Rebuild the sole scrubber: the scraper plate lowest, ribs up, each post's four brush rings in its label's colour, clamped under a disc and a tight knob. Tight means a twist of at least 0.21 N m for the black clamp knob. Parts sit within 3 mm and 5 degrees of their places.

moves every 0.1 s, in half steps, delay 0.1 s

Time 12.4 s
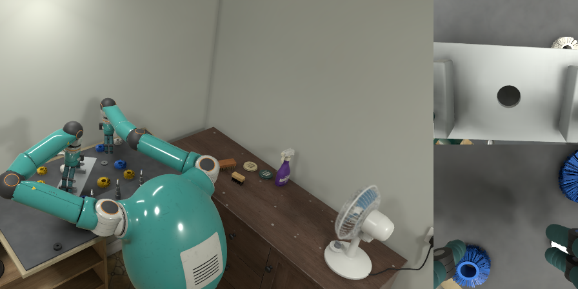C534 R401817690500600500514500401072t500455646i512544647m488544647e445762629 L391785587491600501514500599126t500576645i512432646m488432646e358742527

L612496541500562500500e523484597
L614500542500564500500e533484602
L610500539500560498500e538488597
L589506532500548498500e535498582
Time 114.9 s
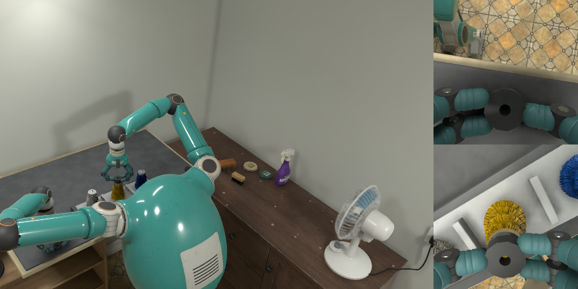C534 R428796601500600500599500514022t500478628i512517630m488517630e479727654 L383830532523595479433500425023t500521629i512479630m488483630e371752473

R500500502500616500500
R500500502500616500500
R500500502502616500500e515460471
R502500502502616500500
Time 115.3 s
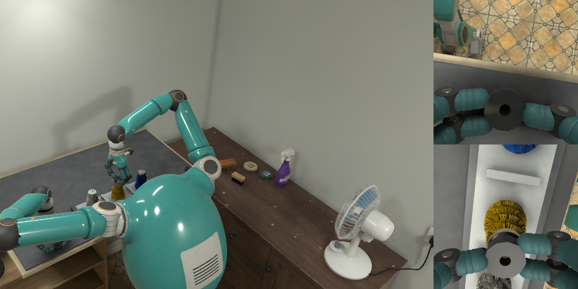C534 R428796601501600499566499425022t500478628i512517630m488517630e483717647 L383830532523595479433500425023t500521629i512479630m488483629e371752473

R502500502500616500500
R501502504500616500500t500505498i500497498m500495498
R501500504502616500500t500501500i500499500m500498500e514460458
R501500504502606500500t500499500i500501500m500501500
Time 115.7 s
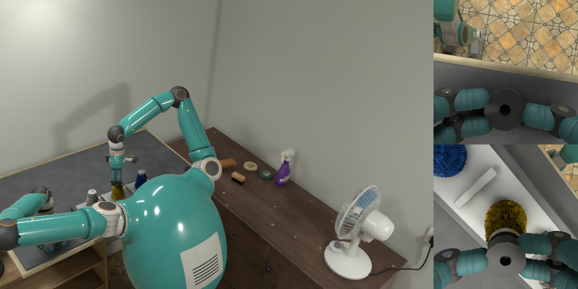C534 R428797601500600499495500400022t500479628i512517630m488517631e484712642 L383830532523595479433500425023t500521629i512479630m488483630e371752473

R502502502500562500500t500497500i500502500m500502500
R502502502500520500500t500496500i500503500m500503500
Rt500495500i500505500m500504500
Rt500497500i500507500m500506499
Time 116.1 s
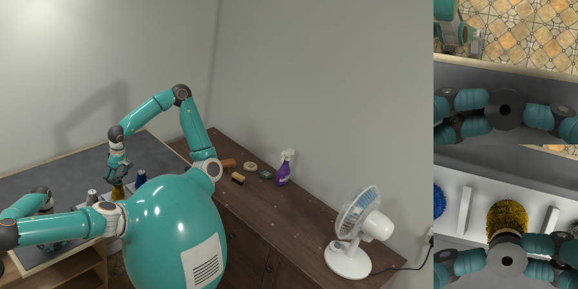C534 R428797601500600500447500415027t500476629i512520631m488521631e486707636 L383830532523595479433500425023t500521629i512479630m488483629e371752473

R500500500500498500500t500499501i500506500m500506499
R500500500500464500500m500503500
R500500498498416500500i500501500e488536544
R500502500498390500500i500499500m500499500e483552558
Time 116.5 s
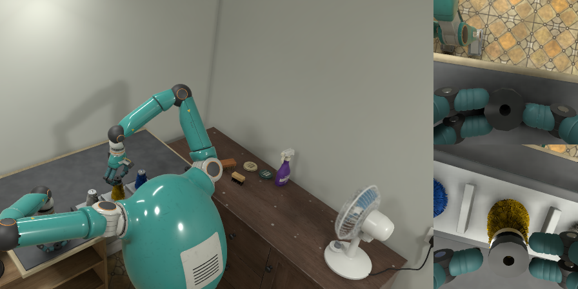C534 R428796601500600500465500406036t500473629i512527631m488526631e485710640 L383830532523595479433500425023t500521629i512479630m488483630e371751473

R498500502500384500500
R498500500500384500500
R498500498500384500500
R500502500500384498500
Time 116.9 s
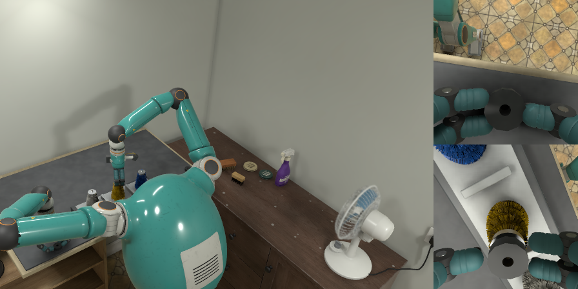C534 R428796601500600500540500409035t500474630i512526631m488526631e483718648 L383830532523595479433500425023t500521629i512479630m488483630e371751473

R500500500500384498500
R498500498500384500500e487534520
R498500498500384500500
R500500498500382500500
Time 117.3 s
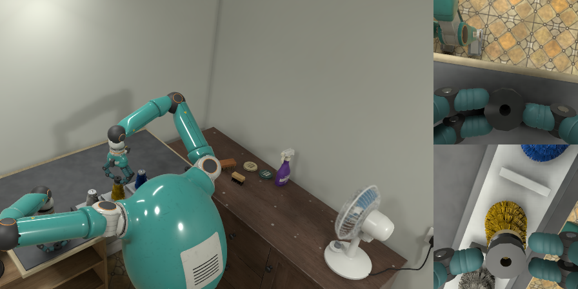C534 R428796601500600500596500473035t500474630i512526631m488526630e480726653 L383830532523595479433500425023t500521629i512479630m488483629e371751473

R500500500500382500500e490532516
R500502500500384498500
R500502500500384498500
R500502500498384500500e489532512
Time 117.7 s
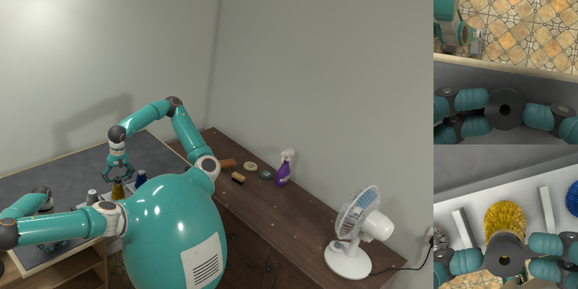C534 R428797601500600500574500567035t500474630i512526631m488526630e476736658 L383830532523595479433500425023t500521629i512479630m488483630e371751473

R500500500500384500500
R500500498500384500500e493518505
R500500498500388500500
R500500500500388500500
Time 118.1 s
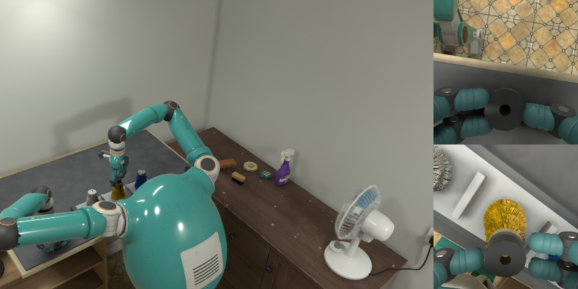C534 R428797601500600500506500600035t500474630i512526631m488526630e475740659 L383830532523595479433500425023t500521629i512479630m488483629e371751473

R500500502500384498500e488530506
R500500500500384500500
R500500498500384500500
R500500500500384500500e489526502
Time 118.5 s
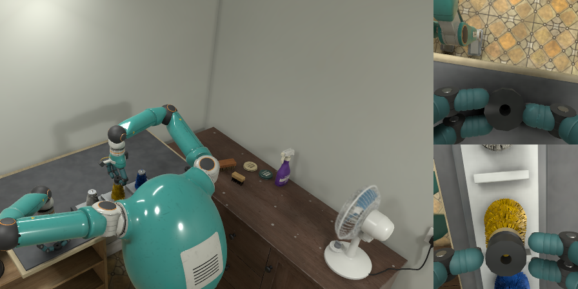C534 R428797601500600500421500561035t500474630i512526631m488526630e472748660 L383830532523595479433500425023t500521629i512479630m488483630e371751473

R498500502500384498500i500499500
R500500500500382498500t500509500i500491500m500491500
R500500500500384500500t500501500i500499500m500499500
R500500500500414500500t500503498i500497499m500497499
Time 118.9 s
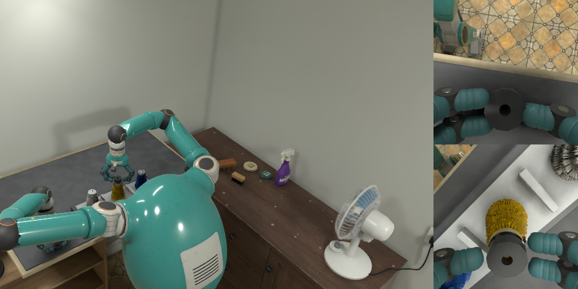C534 R428796601500600500403500477028t500477630i512522631m488522631e470755661 L383830532523595479433500425023t500521629i512479630m488483629e371751473

R498502500500462500500t500497500i500495500m500499500e498504500
R498502500500492500500i500495500m500500501
R500500500m500501501
Rt500502500i500500499m500499500
